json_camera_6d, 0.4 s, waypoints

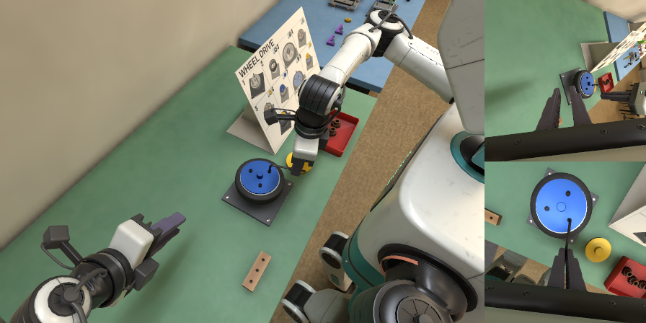R 142 21 719, 0 55 83, 23 -81 54, 4. L -134 125 543, 28 -16 95, 48 -83 -28, 20. Base. Camera 730, 0 -57 -82
{"right": {"position": [0.142, 0.021, 0.719], "rotation": [-0.973, -0.193, 0.129, 0.232, -0.811, 0.537], "gripper": 0.004}, "left": {"position": [-0.134, 0.125, 0.543], "rotation": [-0.830, -0.534, 0.161, 0.480, -0.831, -0.282], "gripper": 0.020}, "base": [0.000, 0.000, 0.000]}

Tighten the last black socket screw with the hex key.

{"right": {"position": [0.124, 0.049, 0.701], "rotation": [-0.783, -0.515, 0.348, 0.622, -0.642, 0.448], "gripper": 0.000}, "left": {"position": [-0.134, 0.126, 0.542], "rotation": [-0.830, -0.534, 0.160, 0.479, -0.830, -0.284], "gripper": 0.020}, "base": [0.000, 0.000, 0.000]}
